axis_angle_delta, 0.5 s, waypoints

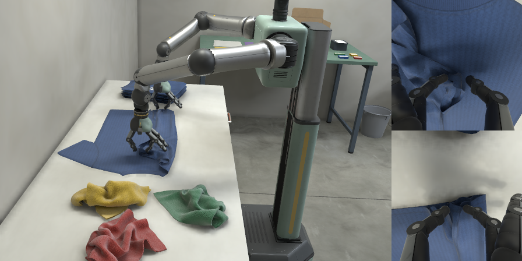R 581 -255 836, -1 0 -100, -100 2 1, 25, tips 0 -23 144, 23 101 131, 0 20 146, -23 103 129. L 627 268 843, 1 1 -100, 100 -1 1, 34, tips 0 27 145, 23 -103 129, 0 -25 146, -23 -102 129. Base. Camera 427 1797 1625, -2 -91 -41, -100 0 5

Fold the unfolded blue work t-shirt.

right position: 0.0 0.0 -0.8; rotation: 0.37 -0.91 -0.19 0.1; gripper: 2.7; thumb: 0.0 0.1 0.1; index: 0.0 0.2 -0.2; middle: 0.0 0.1 0.1; ring: 0.0 0.0 0.0
left position: -0.1 0.0 -0.9; gripper: 3.5; thumb: 0.0 0.0 0.0; index: 0.0 0.0 0.0; middle: 0.0 -0.1 0.0; ring: 0.0 -0.1 -0.1
